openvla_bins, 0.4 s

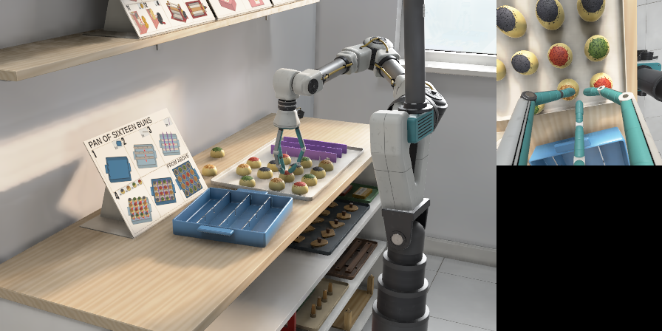R 122 13 2251, -1 95 31, 39 29 -87, 18, tips 0 -16 200, 13 8 200, -13 8 199. Base. Camera 821, 0 -95 -33

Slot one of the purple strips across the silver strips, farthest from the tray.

152 105 197 129 177 143 27 128 128 128 128 128 128 128 128 128 128 128 128
